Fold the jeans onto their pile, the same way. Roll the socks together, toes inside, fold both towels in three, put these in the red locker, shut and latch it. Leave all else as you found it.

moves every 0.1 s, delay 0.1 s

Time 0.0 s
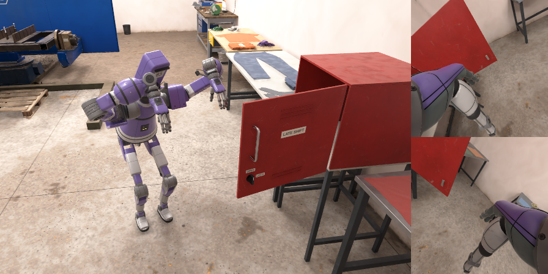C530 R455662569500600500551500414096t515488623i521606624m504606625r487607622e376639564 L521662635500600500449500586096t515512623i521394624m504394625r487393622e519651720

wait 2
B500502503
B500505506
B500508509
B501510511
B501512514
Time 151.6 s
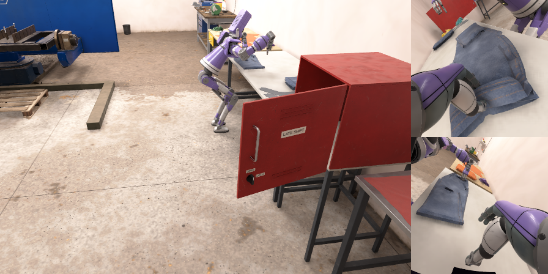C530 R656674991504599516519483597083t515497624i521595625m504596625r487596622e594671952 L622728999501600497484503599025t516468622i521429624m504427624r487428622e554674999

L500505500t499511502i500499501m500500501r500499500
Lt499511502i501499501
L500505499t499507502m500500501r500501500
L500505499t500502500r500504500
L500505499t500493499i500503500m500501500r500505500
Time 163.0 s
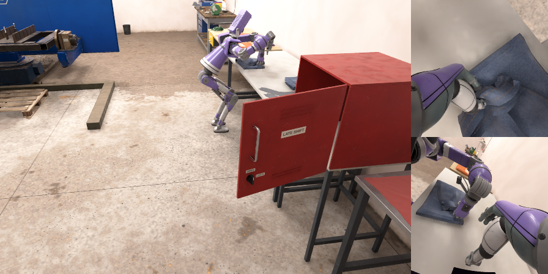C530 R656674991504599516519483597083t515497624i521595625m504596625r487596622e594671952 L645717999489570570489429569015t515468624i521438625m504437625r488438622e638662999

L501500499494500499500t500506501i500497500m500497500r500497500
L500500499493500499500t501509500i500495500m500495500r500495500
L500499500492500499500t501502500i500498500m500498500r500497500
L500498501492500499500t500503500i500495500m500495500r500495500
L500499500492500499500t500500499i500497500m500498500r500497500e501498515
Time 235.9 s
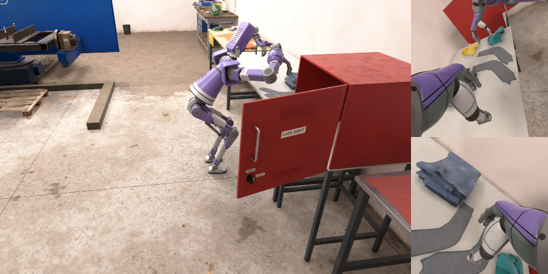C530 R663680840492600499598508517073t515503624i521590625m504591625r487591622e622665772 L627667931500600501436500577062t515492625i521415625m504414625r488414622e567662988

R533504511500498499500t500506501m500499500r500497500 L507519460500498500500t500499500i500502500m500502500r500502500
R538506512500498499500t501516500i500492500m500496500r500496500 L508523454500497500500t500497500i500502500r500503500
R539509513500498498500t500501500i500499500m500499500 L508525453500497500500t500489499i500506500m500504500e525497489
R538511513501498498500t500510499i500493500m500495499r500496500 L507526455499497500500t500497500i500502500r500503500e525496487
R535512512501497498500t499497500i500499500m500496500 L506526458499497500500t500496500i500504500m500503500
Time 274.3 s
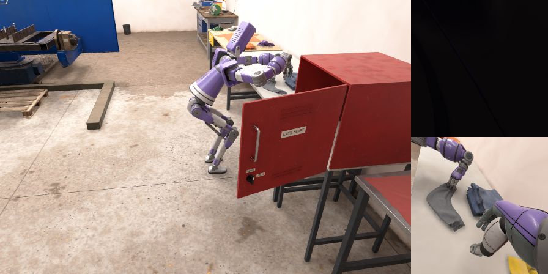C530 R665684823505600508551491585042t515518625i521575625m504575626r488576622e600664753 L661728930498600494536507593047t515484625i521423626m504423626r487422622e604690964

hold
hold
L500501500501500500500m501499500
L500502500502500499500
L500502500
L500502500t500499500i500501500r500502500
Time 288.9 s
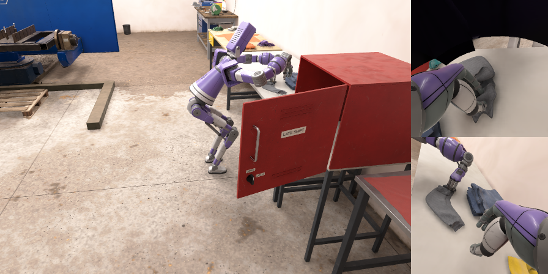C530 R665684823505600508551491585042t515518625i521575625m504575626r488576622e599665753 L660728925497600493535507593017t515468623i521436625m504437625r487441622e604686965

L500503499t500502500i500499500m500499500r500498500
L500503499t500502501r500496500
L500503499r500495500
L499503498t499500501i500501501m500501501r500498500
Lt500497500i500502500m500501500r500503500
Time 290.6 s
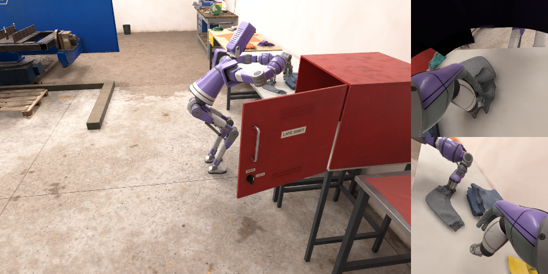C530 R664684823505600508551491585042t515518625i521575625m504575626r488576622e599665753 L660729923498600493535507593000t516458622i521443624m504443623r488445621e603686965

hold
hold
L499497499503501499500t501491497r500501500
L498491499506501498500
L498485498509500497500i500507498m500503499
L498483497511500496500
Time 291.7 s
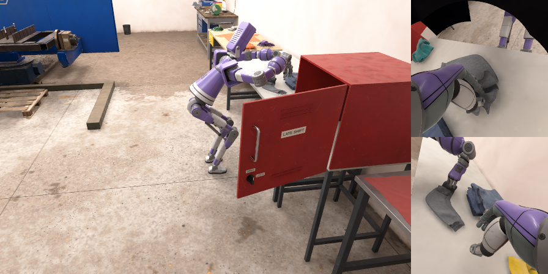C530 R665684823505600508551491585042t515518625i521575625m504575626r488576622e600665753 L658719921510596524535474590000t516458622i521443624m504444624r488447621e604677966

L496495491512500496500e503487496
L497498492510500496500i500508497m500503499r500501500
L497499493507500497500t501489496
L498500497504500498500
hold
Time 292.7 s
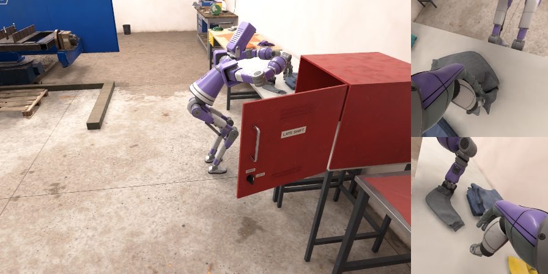C530 R665684823505600508551491585042t515518625i521575625m504575626r488576622e599665753 L656717917517588544532453582000t516458622i521444625m504445624r488448621e606672963

L496498489511500496500
L495499488513500495500
L493500486513500495500
L493502485512500496500
L493503484512500496500m500503499
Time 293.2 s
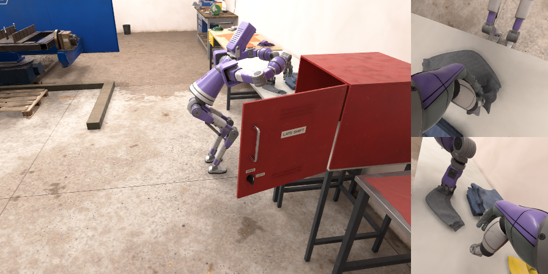C530 R665684823505600508551491585042t515518625i521575625m504575626r488576622e600665753 L654716911524575562527434570000t516458623i521444624m504445624r488448621e611668956

L493506482511500496500
L492508483509500496500
L494509487506500498500
L497508492
L499505496500500500500
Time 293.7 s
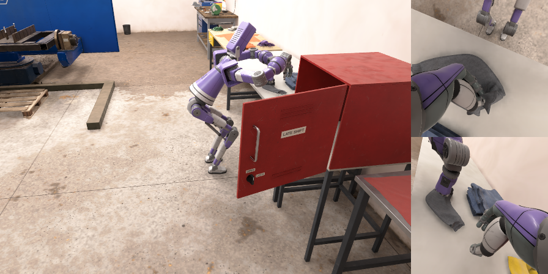C530 R665684823505600508551491585042t515518625i521575625m504575626r488576622e599665753 L651719904527564572524423560000t516458623i521444624m504446624r488448621e615668948

hold
hold
hold
L500501500498500501500t501490497i500507498
L499501499496500501500t500497499i500503499m500499500r500496500
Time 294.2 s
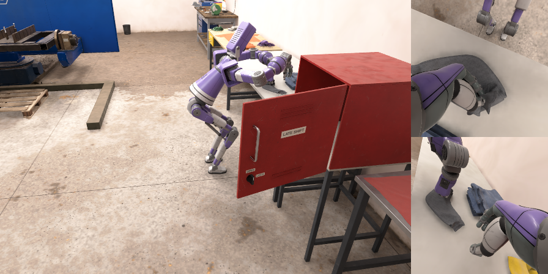C530 R665684823505600508551491585042t515518625i521575625m504575626r488576622e599665753 L651720904527565571524424561000t516458623i521444625m504446624r488448621e615669948

L499502499496500501500t499507501i500496500m500494501r500491500
L499502499495500502500t499508501i500497500m500495501r500493500
L500501499491500503500t499512502i500493501m500493501r500493500e495502510
L500500500486500505500t500506501i500496501m500497501r500497500
L500500500484500506500t500504500i500496500m500496500r500496500
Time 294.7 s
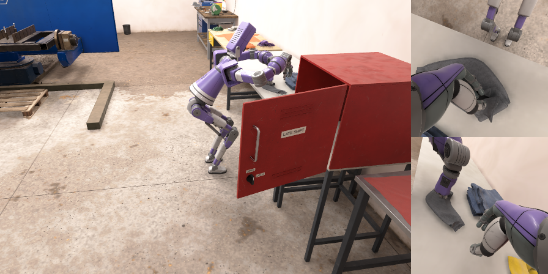C530 R665684823505600508551491585042t515518625i521575625m504575626r488576622e600665753 L650721903523577560528436571017t515469625i521437625m504438625r488438621e613671953

L500501500484500506500
L500501500484500506500t500502500i500498500m500497500r500497500
L500501501484500506500t500503500i500498500
L501501501484500506500t500502500r500498500
L501501502484500506500t500502500i500498500m500498500
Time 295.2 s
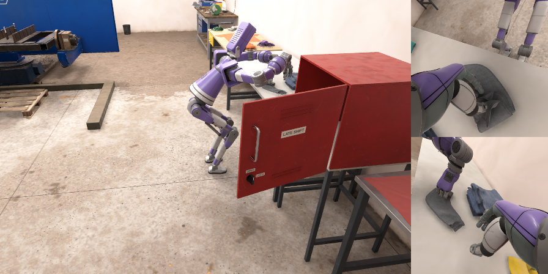C530 R665684823505600508551491585042t515518625i521575625m504575626r488576622e599665753 L650722902514593534533463587023t515472624i521434625m504434625r488434621e608677960

L501501502485500506500
L501500502485500506500t500502500r500499500
L501501501485500506500t500501500i500499500e493509507
L500501502485500506500t500502500i500499500m500499500r500498500
L500501502485500506500t500501500
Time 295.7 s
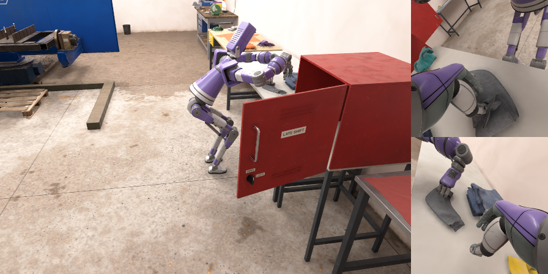C530 R665684823505600508551491585042t515518625i521575625m504575626r488576622e599664753 L650723902503600507536493593027t515474624i521432625m504433625r488432621e604683964

L501502502485500506500t500502500i500498500m500498500r500498500
L501501501487500505500
L501499501491500503500t500502500i500497500m500498500r500498500
L500494501495500502500i500498500
L500490502t500503500i500498500m500497500r500497500
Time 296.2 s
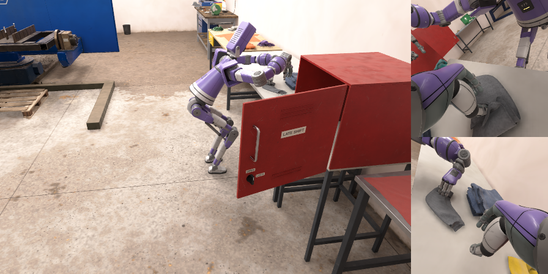C530 R665684823505600508551491585042t515518625i521575625m504575626r488576622e599665753 L650722901495599487536514592032t515476624i521429625m504430625r488429621e603688966

L501488503
L501487504t500503500i500498500m500497500r500498500
L503488506t500503500i500497500m500498500r500498500
L504488509m500498500r500498500
L504489511t501503500i500497500m500497500r500497500
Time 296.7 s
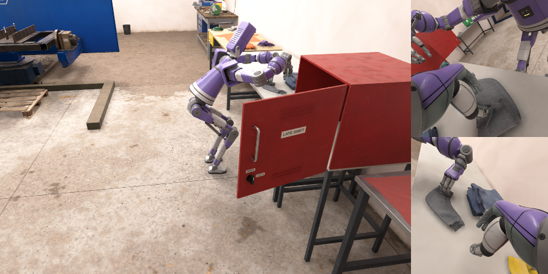C530 R665684823505600508551491585042t515518625i521575625m504575626r488576622e599664753 L651716904495599486536515592039t514480624i521426625m504426625r488426621e603685966

L504490511
L503494507
hold
hold
L501501509499499500500
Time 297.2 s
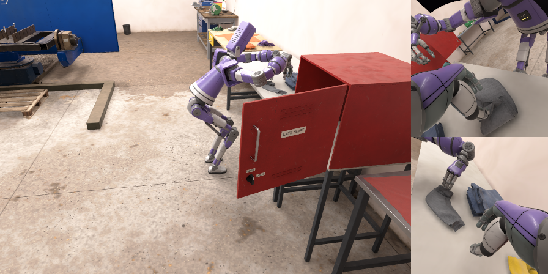C530 R665684823505600508551491585042t515518625i521575625m504575626r488576622e599664753 L652713907495599486536515592044t515482624i521424625m504424626r488423621e603684966

L503501518498498501500t500499500m500501500r500501500e494498507
L504501524497497501500i500501500
L504502524497496501500i500502500m500502500r500502500
L503504519497496501500t500496500r500501500
L502506510497497502500t500499500
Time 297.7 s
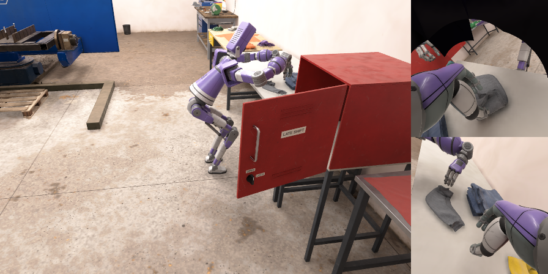C530 R665684823505600508551491585042t515518625i521575625m504575626r488576622e599665753 L654714918494598481530520593040t515481624i521426625m504425625r488425621e600684970

L501514504
L500522500
L499525498
L499523497
L499519498
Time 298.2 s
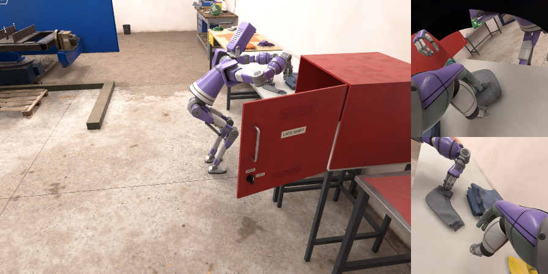C530 R665684823505600508551491585042t515518625i521575625m504575626r488576622e599665753 L654724918493598480529522593040t515480624i521426625m504426625r488425621e599690970

L499513498e498503501
L500507498
L500502499m501500500
L500501500
hold
Lm500499500
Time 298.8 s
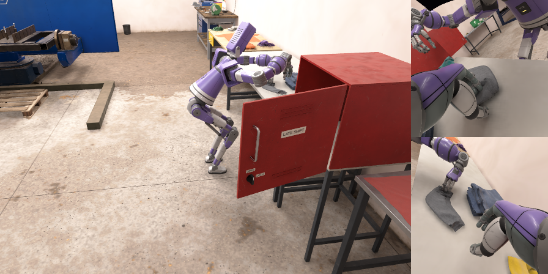C530 R665684823505600508551491585042t515518625i521575625m504575626r488576622e600665753 L653727918493598479529522593039t515480624i521426625m504426625r488425621e598691970

Lt500498500i500502500m500501500r500502500
L499502499499500500500t500497500r500506500
L499502498497500500500t500491499i500504500m500503500
L500502498497500501500t501486498i500507499m500504500r500504500
L500502498497500501500t501489498i500507499m500504500r500503500
L499501498497500501500t501490497i499508498m500505499r500504500
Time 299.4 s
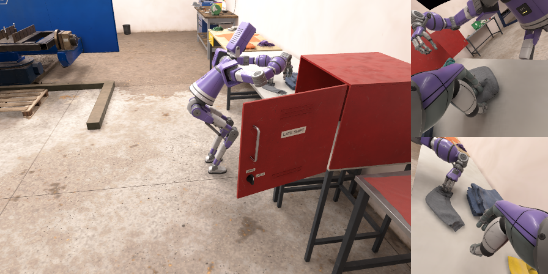C530 R665684823505600508551491585042t515518625i521575625m504575626r488576622e600665753 L653728917493597476528526592020t516467622i521433624m504431625r488432621e598692970

L499500498496500501500t500491497i499507498m500506499r500505500
L500501498496500501500t500493498
L500501498496500501500i500503500r500503500
L499501498496500501500t500496500i500503500m500503500r500502500
L499501499495500502500m500503500r500502500
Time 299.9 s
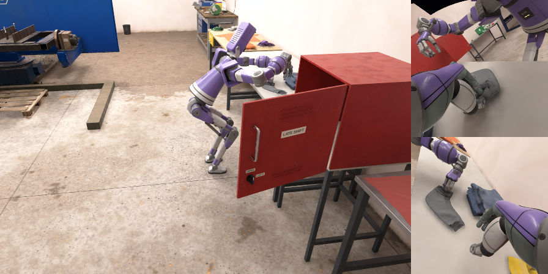C530 R665684823505600508551491585042t515518625i521575625m504575626r488576622e600665753 L653728915491594468528533590006t516459620i520440623m504436624r488438621e598694969

L500501499494500502500t500496500i500504500m500504500r500503500
L500501498494500502500t500496499r500503500
Lt500495498i500505499m500504499r500503500
Lt500494498m500504499r500503500
Li500505498
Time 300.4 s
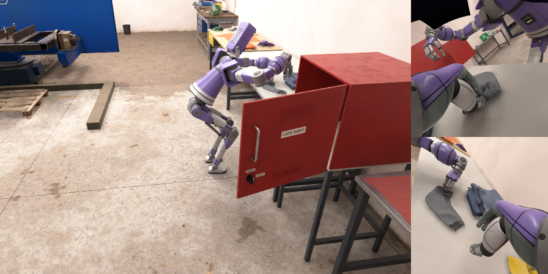C530 R665684823505600508551491585042t515518625i521575625m504575626r488576622e600665753 L652728915489592462527540588001t516457621i520442624m504441624r488442621e598696969

Lm500503500
Lt500494498i500506498r500501500
Lm500503499
Lm500503499r500501500
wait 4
L500498499503500499500
L500495498508500498500
L499491497512500497500
L499490496514500496500t500493498m500502500r500501500
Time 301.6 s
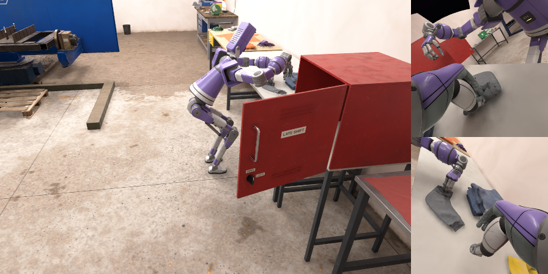C530 R665684823505600508551491585042t515518625i521575625m504575626r488576622e600665753 L653726914490594469528533590000t516457621i521442624m504443624r488444621e598693969

L499489496514499496500
L498490495514498496500i500507499m500502500e501482503
L497491494515498496500t501493497i500508498m500502499r500501500
L497492493515498496500m500502499r500502500
L497493491514498496500t501492497i499508497m500502499
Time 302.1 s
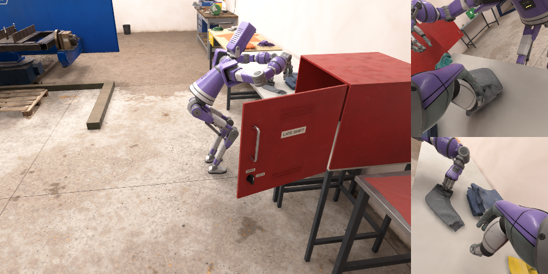C530 R665684823505600508551491585042t515518625i521575625m504575626r488576622e599665753 L652721913498600495527505596000t516456621i521443625m504445624r488445621e599684970

L497494491514497496500
L497495491515497496500
L497496491515496497500
L498497490514496497500
L498497489514495497500
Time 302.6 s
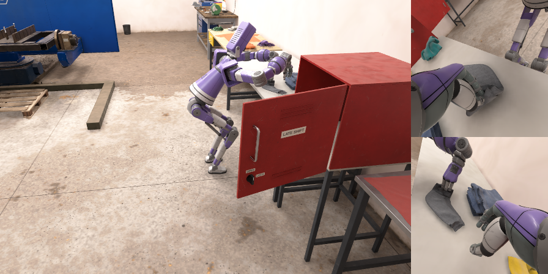C530 R665684823505600508551491585042t515518625i521575625m504575626r488576622e599665753 L651719909504597522520477595000t515456621i520443625m504445623r488447621e603678967

L497497489514495497500
L497498489513495498500e512485485
L498500490511496498500
L499500493508497498500
L499500497504499499500
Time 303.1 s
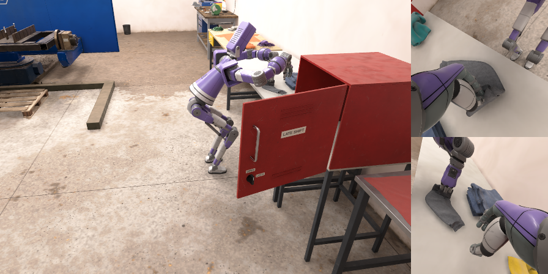C530 R665684823505600508551491585042t515518625i521575625m504575626r488576622e599664753 L650718904506589544511455589000t515456621i520443625m504445623r488447621e608672960

hold
hold
hold
hold
L500500497503499500500
L500501495507497500500
